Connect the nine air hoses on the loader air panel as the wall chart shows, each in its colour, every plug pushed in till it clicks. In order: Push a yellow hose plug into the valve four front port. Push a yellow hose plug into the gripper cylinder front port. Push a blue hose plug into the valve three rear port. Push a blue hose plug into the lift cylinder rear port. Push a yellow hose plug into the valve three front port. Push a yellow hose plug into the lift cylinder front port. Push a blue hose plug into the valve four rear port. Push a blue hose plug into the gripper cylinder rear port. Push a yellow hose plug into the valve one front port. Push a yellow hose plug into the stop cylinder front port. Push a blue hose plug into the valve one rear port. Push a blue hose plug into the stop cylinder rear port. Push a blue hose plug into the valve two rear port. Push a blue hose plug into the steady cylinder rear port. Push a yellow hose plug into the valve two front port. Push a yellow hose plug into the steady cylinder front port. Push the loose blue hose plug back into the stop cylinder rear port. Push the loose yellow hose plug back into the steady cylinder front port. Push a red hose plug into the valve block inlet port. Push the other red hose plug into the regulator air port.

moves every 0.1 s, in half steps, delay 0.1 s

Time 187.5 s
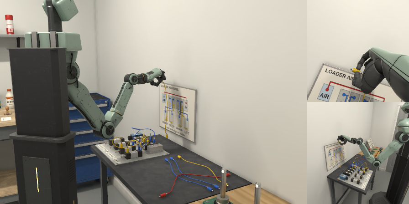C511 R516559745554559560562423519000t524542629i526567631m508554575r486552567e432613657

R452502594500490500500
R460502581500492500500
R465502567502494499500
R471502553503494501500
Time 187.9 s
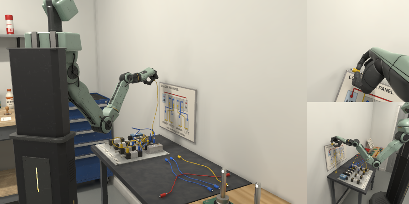C511 R505560766550559563560423523000t524542629i526567631m508554575r486552567e428609666

R479502542t502513494i501487492
R487500527500496500500t502512494i501488492
R492500515t501507496i499492495
R497500508t501506497i499493496
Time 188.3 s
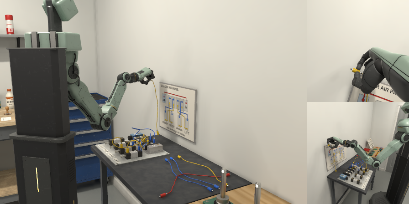C511 R501560774549558565560423524000t524542629i526567631m508554575r486552567e427607669

hold
hold
R499500498
hold
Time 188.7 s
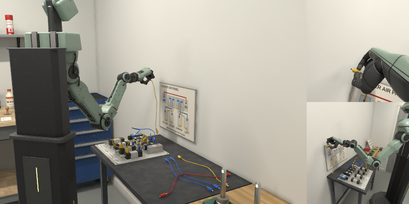C511 R500560775548558565559423524000t524541629i524567631m508554575r486552567e427607669

hold
hold
hold
hold
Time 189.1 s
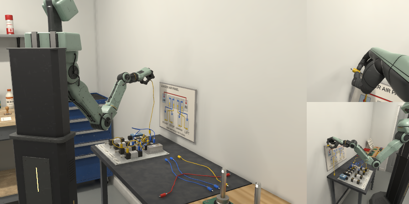C511 R500560775548558565559423524000t524541629i524567631m508554575r486552567e427607669

hold
hold
hold
hold
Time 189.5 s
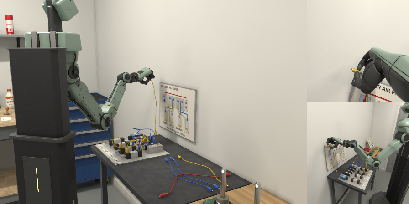C511 R500560775548558565559423524000t524541629i524567631m508554575r486552567e427607669

hold
hold
hold
hold
